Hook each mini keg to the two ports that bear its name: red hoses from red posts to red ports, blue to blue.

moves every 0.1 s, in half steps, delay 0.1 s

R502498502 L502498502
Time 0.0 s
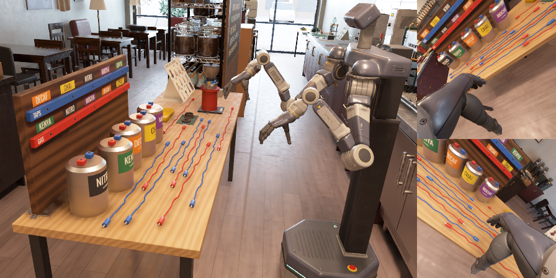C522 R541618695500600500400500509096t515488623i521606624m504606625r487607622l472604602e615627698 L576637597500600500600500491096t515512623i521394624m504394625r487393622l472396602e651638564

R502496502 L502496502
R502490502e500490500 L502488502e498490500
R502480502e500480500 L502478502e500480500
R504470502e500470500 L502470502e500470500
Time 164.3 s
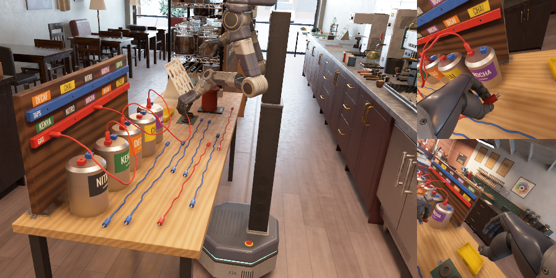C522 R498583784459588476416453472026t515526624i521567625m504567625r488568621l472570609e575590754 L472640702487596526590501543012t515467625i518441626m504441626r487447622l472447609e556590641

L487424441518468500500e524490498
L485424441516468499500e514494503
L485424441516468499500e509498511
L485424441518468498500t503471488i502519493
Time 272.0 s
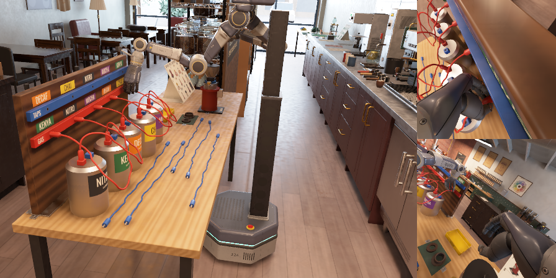C522 R504583823459588476416453472027t515526624i521567625m504568626r487568622l473570610e611569809 L401615696483588544515459590011t515466624i522441626m504441625r487446622l472445610e489578700

hold
hold
hold
hold
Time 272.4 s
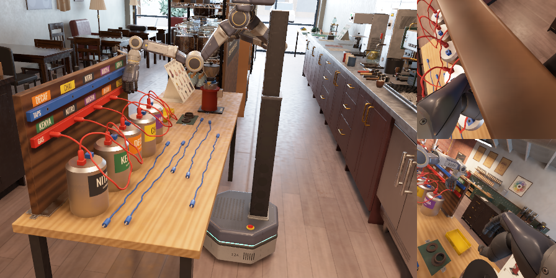C522 R504583823459588476416453472027t515526624i521567625m504568626r487568622l473570610e611569809 L401614696492590543514458590011t515466624i522441626m504441626r487446623l472445610e486575700

hold
L496496500t506459478i497525489m500514494r500503499l500501500
L488496501500496500500t507454473i497528487m501516493
L480494504500490498500t508454472i497528486m501516492
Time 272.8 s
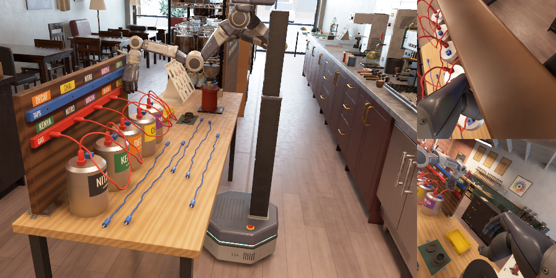C522 R504583823459588476416453472027t515526624i521567625m504568626r487568622l473570610e611569809 L401614696492590543514458590011t515466624i522441626m504441626r487446622l472445610e486575700

L474494506498488496500t509453472i498529486m501517492l500501500
L470494507498488498500t510454472r502509496
L470494507
L474496506500498504500t512453471i498530485m503519491l502503499
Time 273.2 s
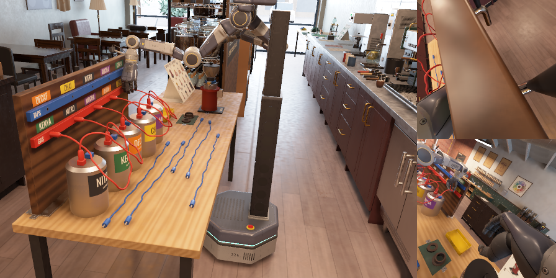C522 R505583823459588476416453472027t515526624i521567625m504568626r487568622l473570610e611569809 L400614696493591542505459591009t510465623i521441626m502440626r486446623l471446610e481570701

hold
L476494504
hold
hold
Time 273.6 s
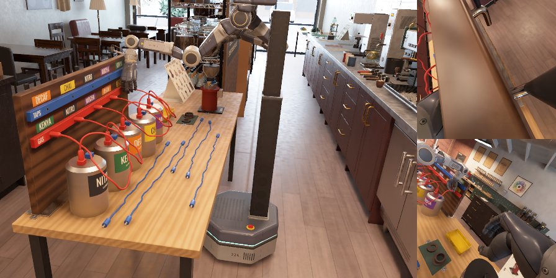C522 R505583823459588476416453472027t515526624i521567625m504568626r487568622l473570610e611569809 L399614697493591542503459591009t509465623i521441626m503440627r487447622l471448609e481570701

hold
L480494504
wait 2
L486494503500500502500
L492496501
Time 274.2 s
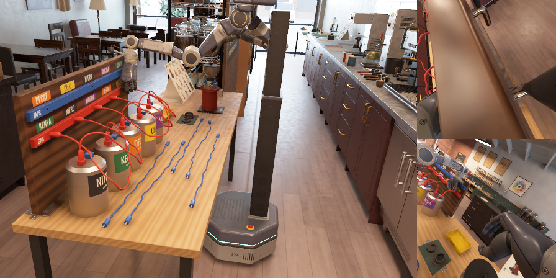C522 R505583823459588476416453472027t515526624i521567625m504568626r487568622l473570610e610569809 L399614697492591541503459591009t509465623i521441626m503440627r487447622l471448609e481570701

L498498500
L504500500500500500500t512454473i498529486m501518491
Lt509463482i498521490m501513493r501502498l501497500
Lt506488496i499505497m501501497r500492499l500490500
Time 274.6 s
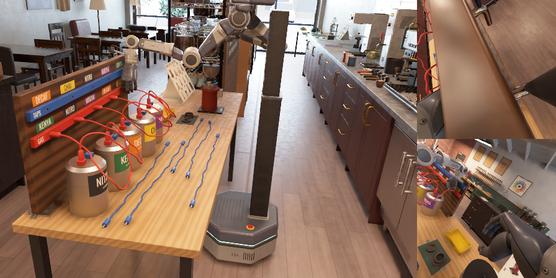C522 R504583823459588476416453472027t515526624i521567625m504568626r487568622l473570610e610569809 L399614697492591541503459591009t510465623i521441626m502441627r487448622l471448609e482571701

Lt505506501i501493499m501492499r500486500l501487500
L504500498t505509501i501492500m501492499r500487499l502486500
Lt505510501i501492500m501493499r501491500l502490500
Lt502506500i501496500m501497499r500496500l501495500
